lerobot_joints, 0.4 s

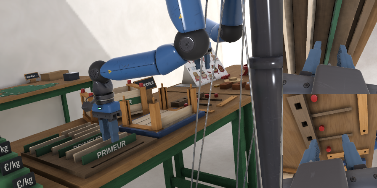R joints 33 8 97 0 -106 55, 418 -438 169, 0 0 -100, -100 -2 0, 46. L joints 18 -15 100 0 -86 -108, 324 295 49, 0 -1 -100, -100 -1 0, 34. Torso joints 845. Base. Camera -489 939 383, 69 -70 -19, -72 -68 -13
{"right_j1.pos": 33.4, "right_j2.pos": 8.3, "right_j3.pos": 97.3, "right_j4.pos": 0.1, "right_j5.pos": -105.6, "right_j6.pos": 55.4, "right_grip.pos": 49, "left_j1.pos": 18.2, "left_j2.pos": -14.6, "left_j3.pos": 99.9, "left_j4.pos": 0.2, "left_j5.pos": -85.5, "left_j6.pos": -107.6, "left_grip.pos": 36, "t1.pos": 845.0, "forward.pos": 0.0, "left.pos": 0.0, "turn_left.pos": 0.0}

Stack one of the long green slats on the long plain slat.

{"right_j1.pos": 33.4, "right_j2.pos": 8.3, "right_j3.pos": 97.3, "right_j4.pos": 0.1, "right_j5.pos": -105.6, "right_j6.pos": 55.4, "right_grip.pos": 49, "left_j1.pos": 19.3, "left_j2.pos": -13.3, "left_j3.pos": 93.1, "left_j4.pos": 0.0, "left_j5.pos": -79.9, "left_j6.pos": -108.7, "left_grip.pos": 22, "t1.pos": 845.0, "forward.pos": 0.1, "left.pos": 0.0, "turn_left.pos": 0.0}
